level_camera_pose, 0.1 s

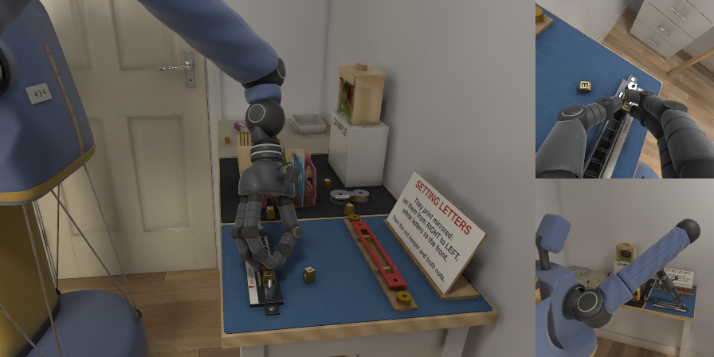R 5 428 598, 4 81 -58, -84 -29 -46, 6, tips 0 -15 175, 15 9 175, -15 17 178. Base. Camera 481, 0 41 91, 100 0 0
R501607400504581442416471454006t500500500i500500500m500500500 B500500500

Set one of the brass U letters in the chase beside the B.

R501608400502582443416470455000t500505499m500488496
